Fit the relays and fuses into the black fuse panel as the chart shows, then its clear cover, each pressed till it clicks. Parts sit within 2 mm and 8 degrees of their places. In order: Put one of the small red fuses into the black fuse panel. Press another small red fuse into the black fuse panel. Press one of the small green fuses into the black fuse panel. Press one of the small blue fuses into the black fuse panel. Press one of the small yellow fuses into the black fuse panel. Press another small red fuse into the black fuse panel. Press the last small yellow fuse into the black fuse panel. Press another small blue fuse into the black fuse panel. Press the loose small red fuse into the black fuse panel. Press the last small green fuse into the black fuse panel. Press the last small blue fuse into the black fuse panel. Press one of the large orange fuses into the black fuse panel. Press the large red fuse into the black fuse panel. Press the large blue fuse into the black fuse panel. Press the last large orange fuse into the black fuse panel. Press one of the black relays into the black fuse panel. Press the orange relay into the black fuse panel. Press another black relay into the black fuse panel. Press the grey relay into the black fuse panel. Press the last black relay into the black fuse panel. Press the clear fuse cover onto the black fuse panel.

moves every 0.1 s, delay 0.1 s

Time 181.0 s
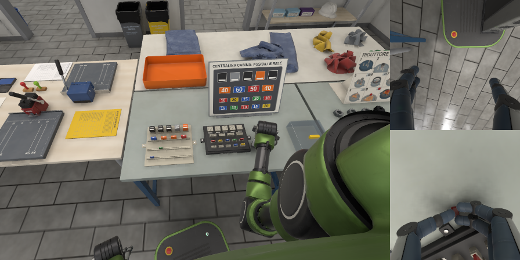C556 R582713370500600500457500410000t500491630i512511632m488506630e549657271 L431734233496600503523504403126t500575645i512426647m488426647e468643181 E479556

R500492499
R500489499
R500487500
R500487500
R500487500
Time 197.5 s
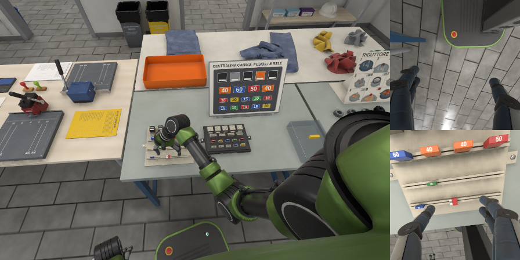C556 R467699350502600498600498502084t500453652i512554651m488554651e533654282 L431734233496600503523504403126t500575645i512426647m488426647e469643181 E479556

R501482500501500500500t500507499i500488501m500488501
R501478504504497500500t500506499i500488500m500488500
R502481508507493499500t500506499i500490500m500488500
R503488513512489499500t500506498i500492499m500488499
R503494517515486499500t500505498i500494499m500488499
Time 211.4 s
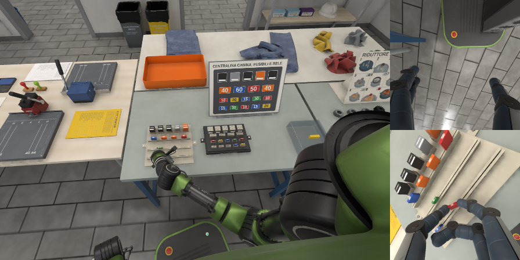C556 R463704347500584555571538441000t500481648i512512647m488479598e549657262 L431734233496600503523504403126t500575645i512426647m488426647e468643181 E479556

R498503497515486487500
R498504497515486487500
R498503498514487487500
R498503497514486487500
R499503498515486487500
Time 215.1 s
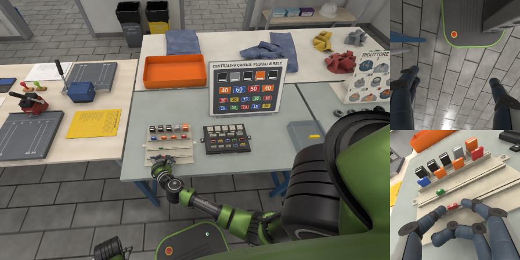C556 R462708346497559581595527483007t500476646i512520646m488479598e553657259 L431734233496600503523504403126t500575645i512426647m488426647e468643181 E479556

Rt500502500i500503501
Ri500504502
Ri500505502
Ri500506502
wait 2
R501499500i500506501
R501497500i500506500
R501493500i500505500
R500489500501500501500i500501499
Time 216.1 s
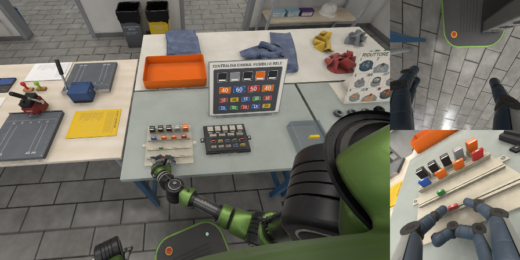C556 R462708346497559581595527483008t500477646i512525647m488479598e553657259 L431734233496600503523504403126t500575645i512426647m488426647e468643181 E479556

R500486500502500501500i500497499
R500485499i500496500
R501488499502500500500
R500491500i500498500
Rt500501500
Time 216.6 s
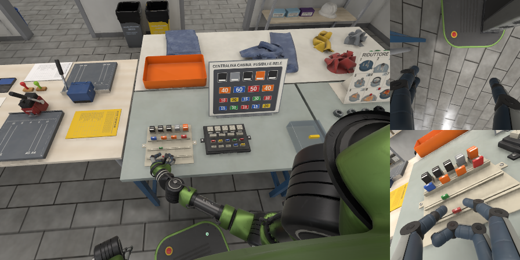C556 R462703346497557582595528484006t500477646i512522647m488479598e554657259 L431734233496600503523504403126t500575645i512426647m488426647e468643181 E479556

hold
hold
hold
R500499500497507503500t500505500i500495500m500522540
R500499500494513506500m500536549
R499498500492518509500t500506500i500495500
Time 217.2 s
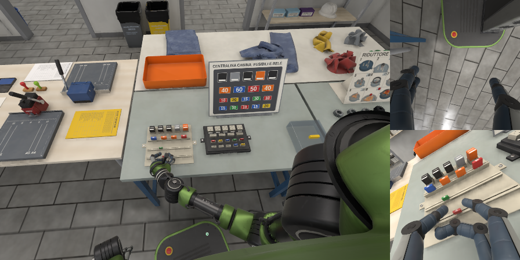C556 R462702347499558581594529480005t500480646i512520647m488484619e554657259 L431734233496600503523504403126t500575645i512426647m488426647e468643181 E479556

R499499500491519510500t500502499i500499500
R498498501491520510500t500507498i500495499m500504503
R499498501491520510500t500501500i500498500m500503501
R498497502491520510500i500498500
R499497502490520510500
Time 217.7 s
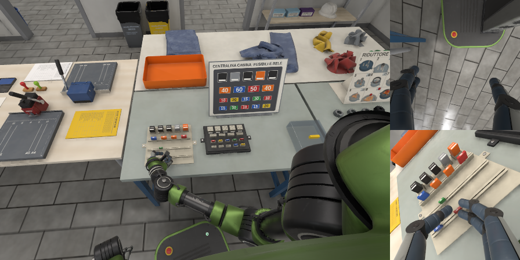C556 R462702347511568572580537452011t500486645i512515646m488513646e548657262 L431734233496600503523504403126t500575645i512426647m488426647e468643181 E479556

R499497502490520510500
R499497502490520510500
R499498502491520510500
R499497503491520510500
R499497503491520510500
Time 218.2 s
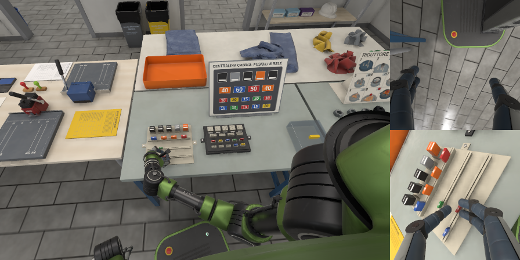C556 R461701347519579558557539428013t500485645i512515646m488514646e540657266 L431734233496600503523504403126t500575645i512426647m488426647e469643181 E479556

R499497503491520510500
R499497502491520510500
R500497502491520510500
R500497503490520510500
R500497503490520509500
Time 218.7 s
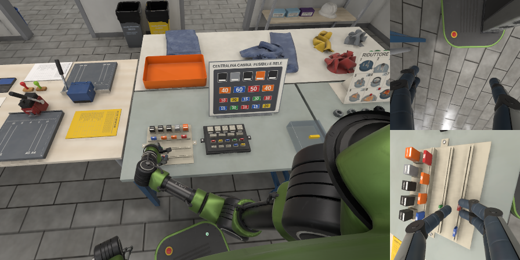C556 R461700348521589541528535411013t500485645i512515646m488514646e532656270 L431734233496600503523504403126t500575645i512426647m488426647e469643181 E479556

R500497503490520510500
R500497503491520510500
R500497502491520510500
R500497502491520510500
R500497502490520510500
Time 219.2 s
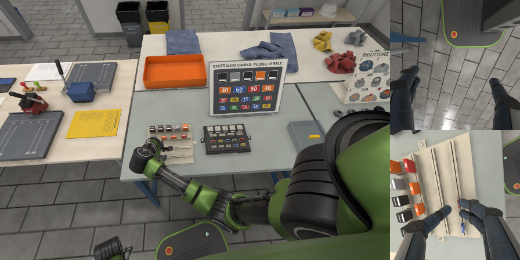C556 R461699349516596523497524403013t500485645i512515646m488514646e526654275 L431734233496600503523504403126t500575645i512426647m488426647e469643181 E479556

R500497503491520510500
R501497503491520509500
R501497503491520509500
R501497502490520510500
R501498502490520510500
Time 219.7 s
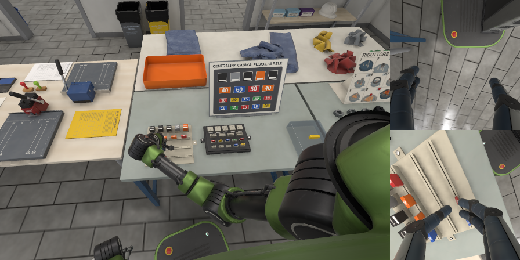C556 R460699350507600507467509406013t500485645i512515646m488514646e522652280 L431734233496600503523504403126t500575645i512426647m488426647e469643181 E479556

R501498501491520510500
R502499501491520510500
R502499501491520510500
R502500501491519510500
R501503500493513507500
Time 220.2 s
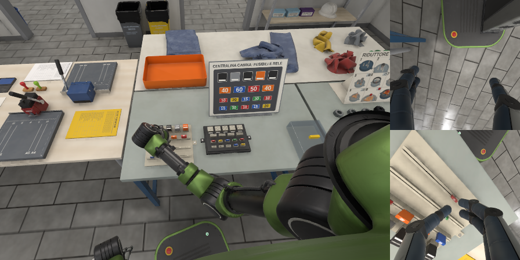C556 R460698350492600494442491419013t500485645i512515646m488514646e520651284 L431734233496600503523504403126t500575645i512426647m488426647e469643181 E479556

R501509499
R501515499
R501519499
R501517499
R500512499
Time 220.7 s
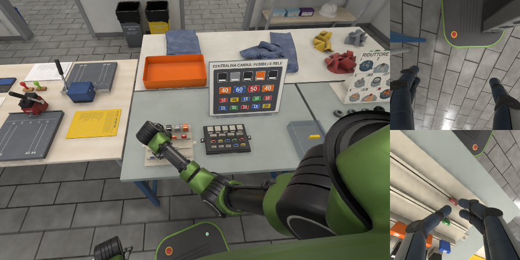C556 R460703350487599490435484425013t500485645i512515646m488514646e521651286 L431734233496600503523504403126t500575645i512426647m488426647e469643181 E479556

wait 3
R501500499
hold
hold
Rt500505500i500495500m500495500
hold
